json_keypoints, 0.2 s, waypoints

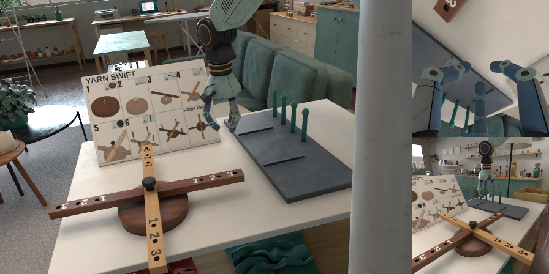R 528 170 155, 1 -4 -100, 96 29 0, 36, tips 0 -26 147, 23 13 147, -22 13 147. Base. Camera -224 371 531, 87 -16 -47, -23 -97 -9
{"arm": {"points": [526.2, 175.3, 275.3, 501.4, 162.2, 155.4, 554.5, 178.4, 155.5], "thumb": [0.0, -25.6, 146.6], "index": [22.5, 13.0, 146.8], "middle": [-22.3, 12.8, 146.8]}, "base": [0.0, 0.0, 0.000]}

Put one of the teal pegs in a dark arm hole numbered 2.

{"arm": {"points": [539.1, 147.1, 275.3, 516.7, 128.8, 155.5, 567.2, 153.1, 155.5], "thumb": [0.0, -25.8, 146.7], "index": [22.8, 13.1, 146.9], "middle": [-22.1, 13.3, 147.0]}}
